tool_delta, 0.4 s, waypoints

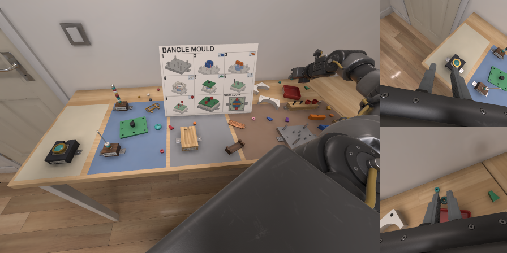R 569 420 741, 6 65 76, 100 0 -8, 14. L -486 234 156, -39 73 56, 82 -1 58, 30. Base. Head -35 48. Camera 491, 0 75 67, 100 0 0

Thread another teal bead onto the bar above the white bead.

R463448394516501487486 L500500500500500500500 B500500500
